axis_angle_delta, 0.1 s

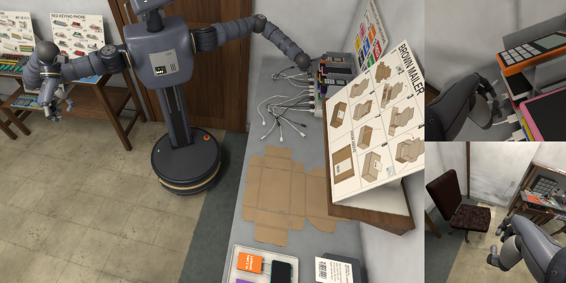R 419 -399 1182, 24 24 -94, 71 -71 0, 13, tips 17 28 106, 17 67 108, 6 43 74, -10 40 66, -22 39 60. L 171 800 861, 9 35 -93, 89 -44 -8, 2, tips 17 -34 106, 18 -57 109, 7 -45 62, -10 -43 56, -22 -42 50. Base. Camera 1212 -53 1804, -62 14 -77, 29 95 -6

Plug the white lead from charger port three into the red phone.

right position: 0.0 0.0 0.0; gripper: 1.3; thumb: 0.0 -0.1 0.0; index: 0.0 0.1 -0.1; middle: 0.0 0.0 0.0; ring: 0.0 0.0 0.0; little: 0.0 0.0 0.0
left position: 0.2 0.3 0.2; gripper: 0.0; thumb: 0.1 -1.0 -0.5; index: 0.2 0.9 -0.6; middle: 0.0 0.1 0.1; ring: 0.0 0.0 0.0; little: 0.1 0.1 0.0
base: 0.0 0.0 0.0
